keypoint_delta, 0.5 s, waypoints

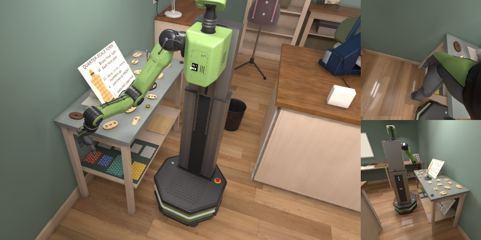R -384 952 889, 18 95 -25, -77 30 56, 53, tips 15 1 124, 16 93 125, 6 44 75, -10 40 66. Base. Camera 1811, 4 64 77, 100 -6 0

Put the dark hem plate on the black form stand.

R445516611403519489458495539i500500500m500500500r500500500 B500500500
